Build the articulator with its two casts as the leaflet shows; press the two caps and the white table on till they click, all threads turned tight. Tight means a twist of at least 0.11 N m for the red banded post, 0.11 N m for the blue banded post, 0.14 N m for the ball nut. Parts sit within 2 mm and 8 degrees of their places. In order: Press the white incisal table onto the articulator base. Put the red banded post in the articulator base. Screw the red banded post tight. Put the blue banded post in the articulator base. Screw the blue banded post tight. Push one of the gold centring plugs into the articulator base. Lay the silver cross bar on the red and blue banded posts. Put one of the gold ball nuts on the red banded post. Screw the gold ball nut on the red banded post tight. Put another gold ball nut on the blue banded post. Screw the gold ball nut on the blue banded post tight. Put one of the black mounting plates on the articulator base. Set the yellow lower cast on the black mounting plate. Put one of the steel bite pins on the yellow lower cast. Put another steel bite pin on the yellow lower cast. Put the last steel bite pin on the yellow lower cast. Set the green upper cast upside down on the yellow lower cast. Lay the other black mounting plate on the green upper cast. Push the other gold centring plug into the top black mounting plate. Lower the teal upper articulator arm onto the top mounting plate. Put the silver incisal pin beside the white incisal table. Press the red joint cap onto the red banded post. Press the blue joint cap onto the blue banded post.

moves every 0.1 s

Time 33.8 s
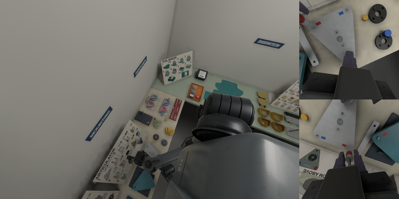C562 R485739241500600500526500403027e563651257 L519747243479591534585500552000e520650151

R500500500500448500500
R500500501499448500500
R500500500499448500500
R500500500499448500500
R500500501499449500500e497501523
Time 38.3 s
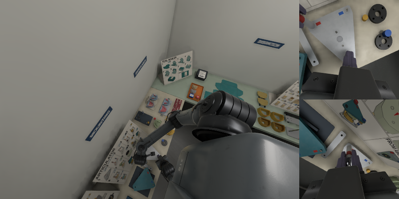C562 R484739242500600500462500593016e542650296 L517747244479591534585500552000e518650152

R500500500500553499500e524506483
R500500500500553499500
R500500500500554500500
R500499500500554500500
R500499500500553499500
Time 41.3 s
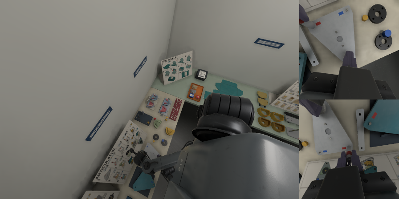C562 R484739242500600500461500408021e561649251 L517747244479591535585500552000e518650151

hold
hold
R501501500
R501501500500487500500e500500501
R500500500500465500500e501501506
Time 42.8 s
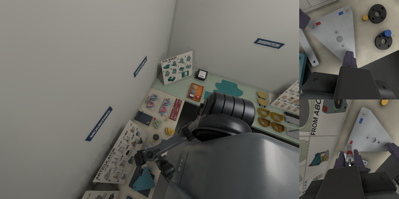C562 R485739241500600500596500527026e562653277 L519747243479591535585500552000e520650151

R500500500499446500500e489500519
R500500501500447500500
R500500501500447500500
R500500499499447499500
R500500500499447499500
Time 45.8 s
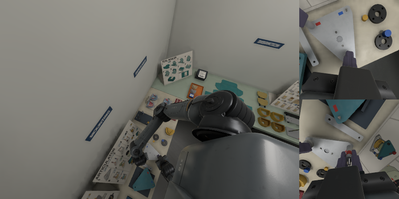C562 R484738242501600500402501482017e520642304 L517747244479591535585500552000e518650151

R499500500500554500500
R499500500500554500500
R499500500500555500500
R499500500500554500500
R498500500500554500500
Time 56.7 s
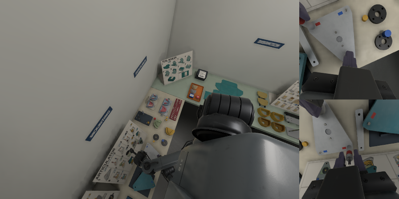C562 R485738241501600500461500408027e562650251 L518747243478591535585500552000e520650151

R500501501500487500500e500500501
R500500501500466500500e501501505
R500500501500452500500
R499500500500447500500
R500500500500446500500
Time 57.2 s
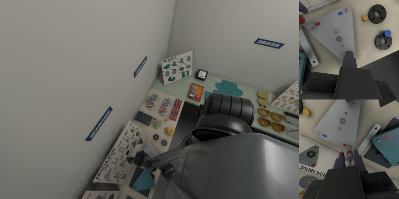C562 R485739241501600501536500407027e563651259 L518747243478591535585500552000e520650151

R500500500499447500500e503504530
R501500500499447500500
R501500501499447500500
R500500500499447500500
R500500500499447500500
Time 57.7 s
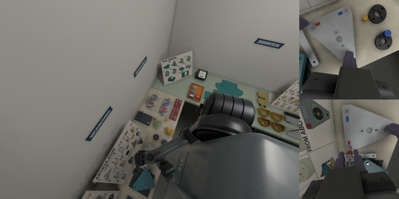C562 R485739241500600501599500483027e563653273 L518747243479591535585500552000e520650151

R500500500499448500500
R500500500499448500500
R500500499499447499500e489500518
R500499500499447499500
R500500501500447500500
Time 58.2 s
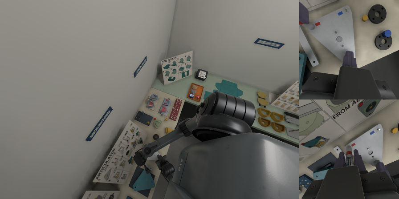C562 R485739241500600500566500575027e558653283 L519747243479591535585500552000e520650151

R500500499499448500500
R500500500499448500500
R500500500499447500500
R500500500500447499500e475496516
R499500500500448499500
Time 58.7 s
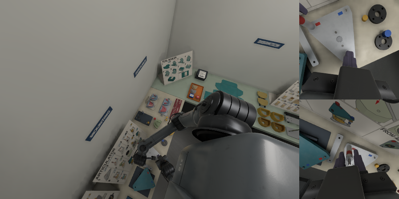C562 R485739241500600500469500595027e547652292 L518747243479591535585500552000e520650151

R500500501500448500500
R501500500499447500500
R500500500500447499500
R499500500500448499500
R500500500499447500500
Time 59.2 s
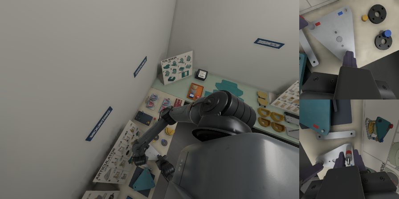C562 R485739241500600500403500523027e531647300 L518747243479591535585500552000e520650151

R501500500499447500500
R500500500500447500500e467484508
R500500499500447500500
R500500501500460499500
R501500501500482499500
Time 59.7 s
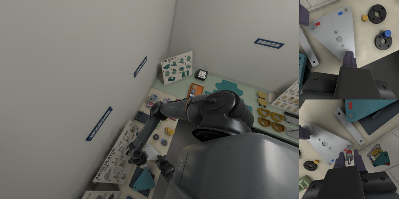C562 R485739241501600500420501440027e515639305 L518747243479591535585500552000e520650151

hold
R500500500500500500500
R500500500500500500473
hold
hold
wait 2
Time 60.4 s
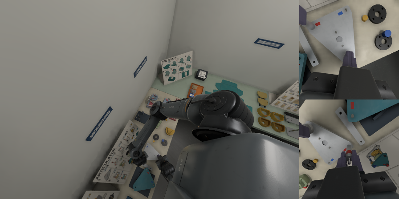C562 R485739241501600500421501439017e515638305 L518747243479591535585500552000e520650151

hold
R500500500500513500500
R500500500500534500500
R500500500500548500500
R500500500500553500500
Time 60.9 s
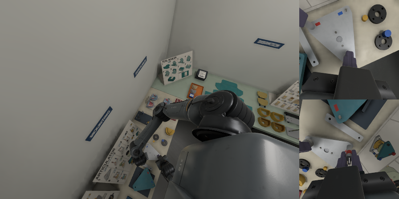C562 R485739241501600500402501479017e522642303 L518747243478591535585500552000e520650151

R500500500500553500500
R499500500500553500500
R499500500500553500500
R499500500500553500500
R499500500500553500500
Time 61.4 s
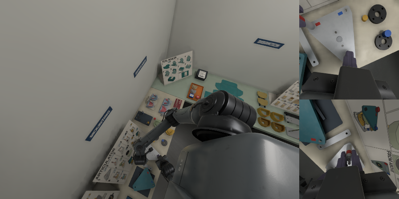C562 R484739242500600500432500573017e538649298 L517747244479591535585500552000e518650152

R498500500500553500500
R498500500500553499500e523506483
R498500500500552499500
R498500501500552500500
R498500501500553500500
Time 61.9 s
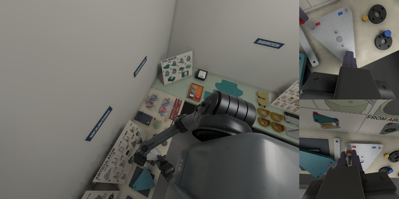C562 R484739242501600500527500596017e552652289 L517747244478591535585500552000e518650152

R498500501500553500500
R498500501501553500500
R498500502500552500500
R499500502500553500500
R499500501501553500500e507500485
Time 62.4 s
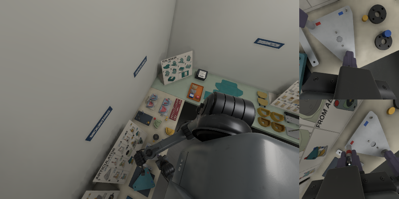C562 R484739242500600499597500526017e560653279 L517747244479591535585500552000e518650152

R499500501501552500500
R500500501500552500500
R500500500500553500500
R500500500500554500500e502499479
R500500499500553500500
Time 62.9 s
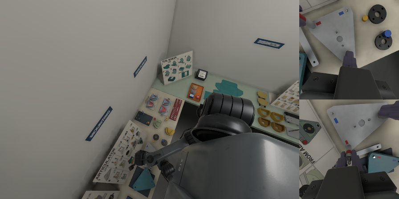C562 R484739241500600499573500432017e564653267 L518747243478591535585500552000e520650151

R501500500500553499500
R501499499500554499500
R501499498501553499500e495494470
R501500497500553499500e495494476
R501500498500541500500e497497488
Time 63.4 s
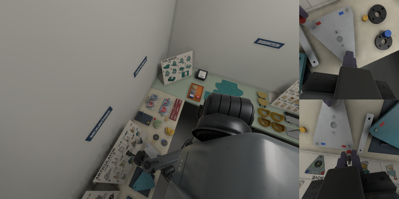C562 R485739241500600500480500402017e562650252 L518747243478591535585500552000e520650151

R501500498500520500500
hold
hold
R500500499500500500511
hold
hold
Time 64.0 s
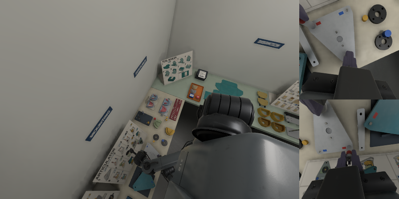C562 R485739241500600500464500407017e562650251 L518747243478591535585500552000e520650151

hold
hold
hold
R500499500
R500496500
R500492500
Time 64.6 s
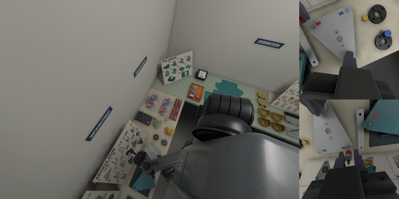C562 R485738241500600500463500407028e562650251 L518747243478591535585500552000e520650151

R500483501
R500473501
R499464503500499500500
R501462506500496499504
R503470518500491499500
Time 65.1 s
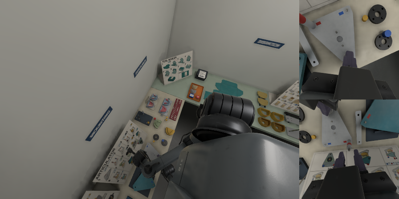C562 R485722242500600500466500406028e560653265 L518747243478591535585500552000e520650151

R505482532500485499500
R507491543500479499500
R507497550499476500500
R507500553499474500500
R507501553500474500500
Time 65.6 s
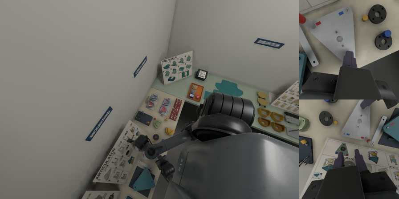C562 R488717266500600499505499400032e568652277 L518747243478591535585500552000e520650151

R506500554501475500500
R507500553501475500500
R506500553500474500500
R506501552500474500500
R506501552501476501500
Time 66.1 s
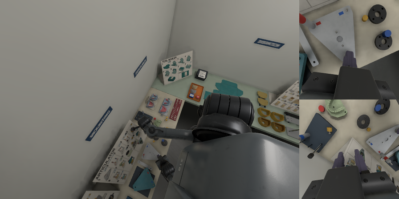C562 R491717295501600499552499415032e573651269 L518747243478591535585500552000e520650151

R504500552501479501500
R497499551500485500500
R490499551500492500500
R485500550501497500500
R484501548
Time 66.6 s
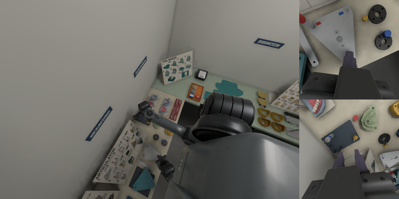C562 R488717324500600500571500430032e559653271 L518747243478591535585500552000e520650151

R484505543
R487511536
R492521523
R496528512
R499523503
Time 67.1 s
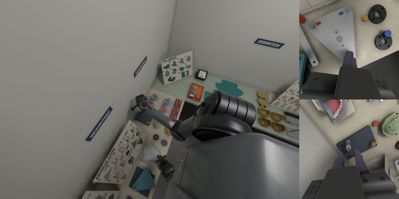C562 R482726340500600500571500430032e543653278 L518747243478591535585500552000e520650151

R500512501
R501505500
R501502500
hold
R500501500
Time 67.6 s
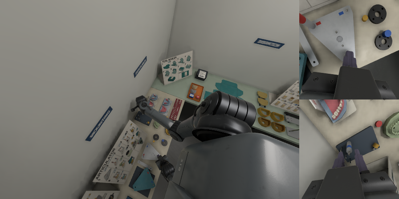C562 R482729340500600500571500430032e542653278 L518747243478591535585500552000e520650151

hold
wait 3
R501500501
hold
hold
hold
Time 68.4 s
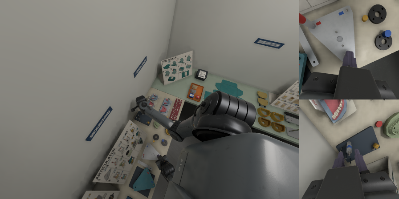C562 R482730340500600500571500430032e542653278 L518747243478591535585500552000e520650151

R501503500
R501506500
R500512500e498500502
R500518500e496499503
R501518501e494499502
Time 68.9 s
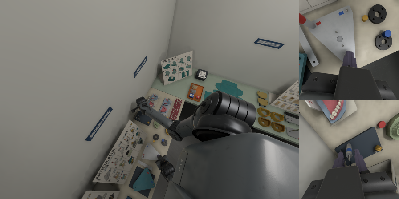C562 R482736340500600500571500430032e541653279 L518747243478591535585500552000e520650151

R500515500e494499502
R501511500
R500506500
R500502500
hold
R501500500500500500468
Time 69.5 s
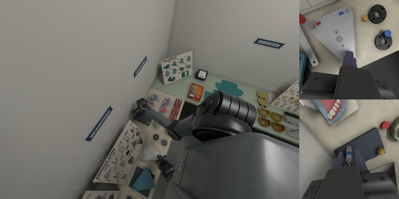C562 R482740341500600500571500430032e539652279 L518747243478591535585500552000e520650151

hold
hold
hold
hold
hold
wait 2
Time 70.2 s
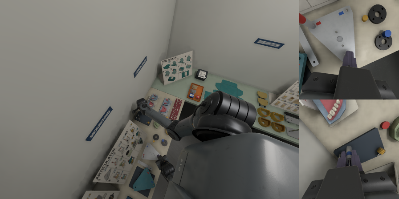C562 R482740340500600500571500430016e539652279 L518747243478591535585500552000e520650151

R500497500
R500494500
R500489500
R500482500
R501473500
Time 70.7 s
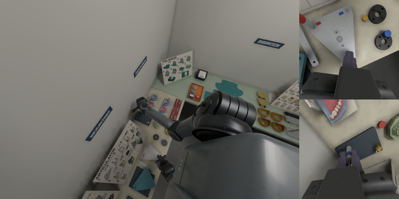C562 R482733340500600500571500430016e541653278 L518747243478591535585500552000e520650151

R501468499499499500500
R501468494499494500500
R503472487500488500500
R505483476500480500500
R507493467500472499500
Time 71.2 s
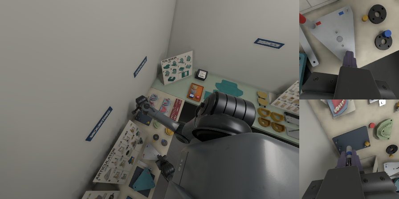C562 R483719332500600500586500449016e550654275 L518747243478591535585500552000e520650151

R508498462500468499500
R508500461499467500500
R507501461499467500500
R507500461500467500500
R508500461500466500500
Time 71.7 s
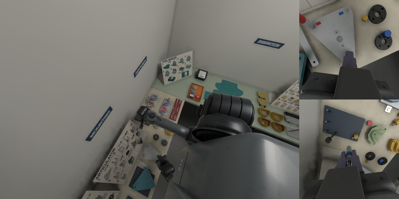C562 R488719310500600501599500511016e566652268 L518747243478591535585500552000e520650151

R508500461499466500500
R507500460499467500500
R508500461499467500500
R508500461499467500500
R508500460500467500500
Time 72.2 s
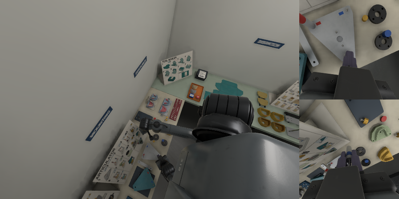C562 R492719288500600500573500569016e578650269 L518747243478591535585500552000e520650151

R507500461500467501500
R508501462499467500500
R507504463499469500500
R506509468500473500500
R504520478500481500500
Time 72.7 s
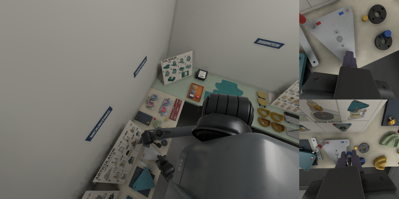C562 R496722269500600500523500597016e584648280 L518747243478591535585500552000e520650151

R502530488499489500500
R501531496e489503512
R500525499e490502511
R500515501500500500500e494501505
R500506499e498501501
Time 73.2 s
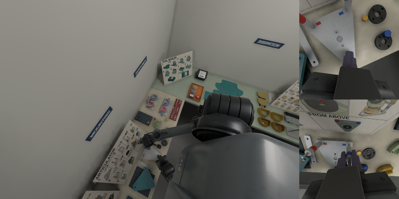C562 R496735266500600500517500599016e579649286 L518747243478591535585500552000e520650151

R500502500e500501500
hold
hold
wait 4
R499502501
R498504501501500500500
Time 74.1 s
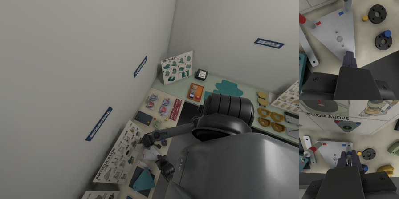C562 R496736267500600500517500599016e578649286 L518747243478591535585500552000e520650151

R499504500
R500504500
R500505500
R500505500
R500504500
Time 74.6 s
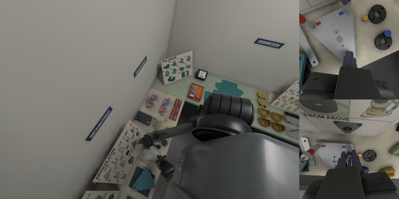C562 R496739267500600501517499599016e577649287 L518747243478591535585500552000e520650151

hold
hold
hold
Re498500505
Re496499508
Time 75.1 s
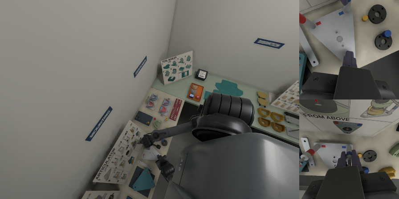C562 R496739267500600500517500599016e576649288 L518747243478591535585500552000e520650151

R500501500500502500500e496499508
R500501500500521500500e501500496
R500501500500542500500
R500501500500552500500
R500501500500554501500
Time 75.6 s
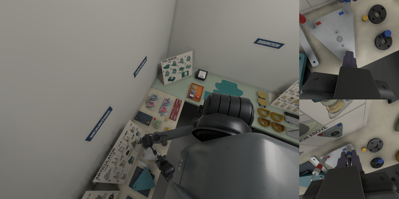C562 R496739267500600501572499570016e578650283 L518747243478591535585500552000e520650151

R500501499500555501500
R500501499499555500500
R500501499499554501500
R499501499499555501500e498500471
R499501499499555501500
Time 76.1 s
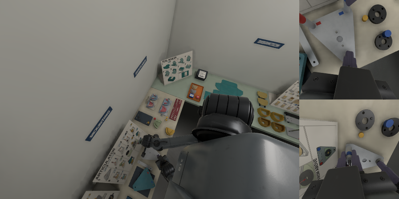C562 R496739267500600501596500474016e578649268 L518747243478591535585500552000e520650151

R499501499500554501500
R499501499500554501500
R499500499500555501500
R499500499500555501500e487494467
R499500500500554501500e494496483
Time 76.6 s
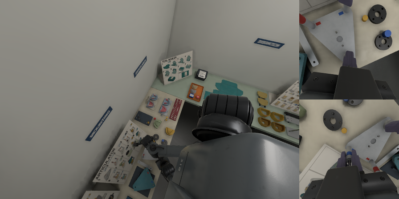C562 R496739267501600501536500407016e573648250 L518747243478591535585500552000e520650151

R499500500500554501500e498498494
R499500500500552501500e500499497
R499500500500534501500e500499498
R499500501501513501500
hold
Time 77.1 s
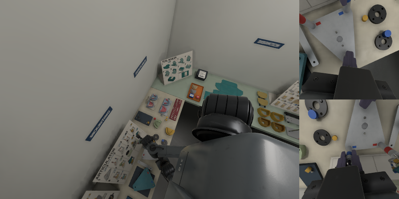C562 R496739266501600500466500406016e572647249 L518747243478591535585500552000e520650151

hold
R499500501500500501510
hold
hold
hold
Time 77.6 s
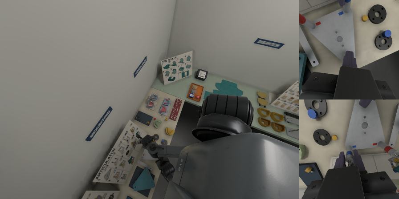C562 R496739267500600500466500406026e572647249 L518747243478591535585500552000e520650151

hold
hold
R501501500500490500500
R500500500500469500500
R500500501501454500500e514506534
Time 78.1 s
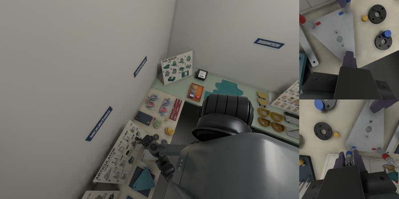C562 R495739267500600500497500400026e574648252 L518747243478591535585500552000e520650151

R500500501500449500500
R500500500500449499500
R500500499500449500500
R501500500499449500500e506500528
R500500500499449499500
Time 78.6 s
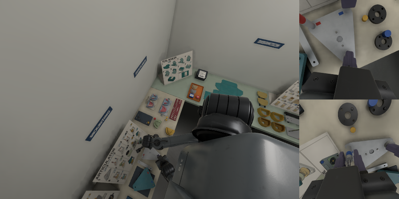C562 R496739267500600501582500443026e579649271 L518747243478591535585500552000e520650151

R499500501500450500500
R500500499499450500500
R500500500499449500500
R500500500499449500500
R500500501500450499500e492500526
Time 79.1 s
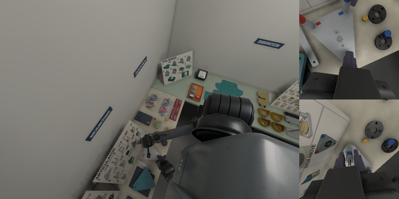C562 R496739267500600501593500537026e578649284 L518747243478591535585500552000e520650151

R500500500500450499500
R500500500500449499500
R501500499499449499500
R500500500499450500500e483497526
R500500500499450500500
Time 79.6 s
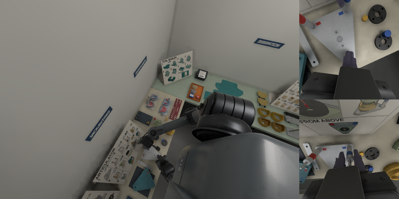C562 R496739267499600501521499598026e570648299 L518747243478591535585500552000e520650151

R500500501500450499500
R500500500500450499500
R500500500500449499500
R500501501500449499500
R500501500500450500500
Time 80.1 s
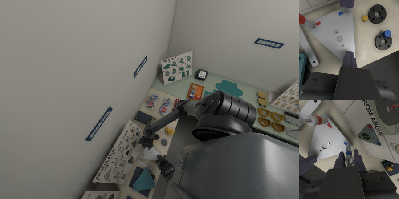C562 R496739267500600501430499571026e557645312 L518747243478591535585500552000e520650151

R500500500499449500500
R501499500500449499500e472488518
R500500500500450499500
R500500500500450499500
R501500500500449499500
